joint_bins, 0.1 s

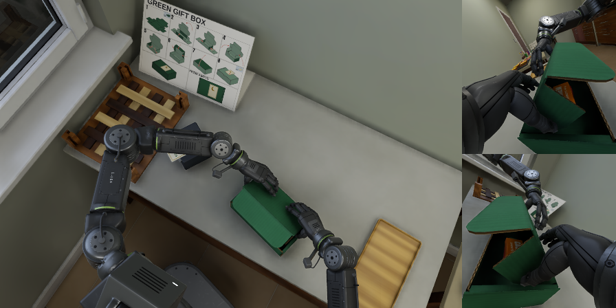R joints 57 46 -59 99 106 -51 -27, 515 -73 110, -8 42 -90, 42 84 35, 79, tips 13 -5 104, 18 87 105, 4 86 106, -11 86 102, -23 85 87. L joints 77 50 -86 98 125 -38 -37, 517 71 110, -8 -42 -90, -41 84 -35, 79, tips 13 5 104, 17 -86 105, 3 -86 105, -11 -86 103, -23 -84 88. Torso joints 610. Base. Camera 190 -124 1316, 27 27 -93, 71 -70 0

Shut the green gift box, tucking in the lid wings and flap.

128 128 128 128 128 128 128 201 128 128 128 128 128 128 128 128 128 128 128 128 128 128 128 128 128 128 128 128 128 128 201 128 128 128 128 128 128 128 128 128 128 128 128 128 128 128 128 128 128 128
